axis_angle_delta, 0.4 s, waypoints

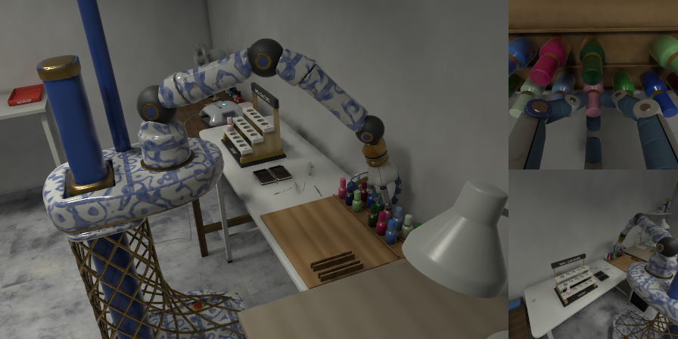R 628 -296 72, 27 -1 -96, 49 86 13, 17, tips 0 -16 146, 15 8 146, -14 8 147. Base. Camera -36 -1220 778, 25 85 -46, 94 -32 -9

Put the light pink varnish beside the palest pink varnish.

position: 0.0 0.0 3.0; gripper: 0.0; thumb: 0.0 0.8 -0.3; index: -1.0 -0.5 -0.5; middle: 1.2 -0.7 -0.6
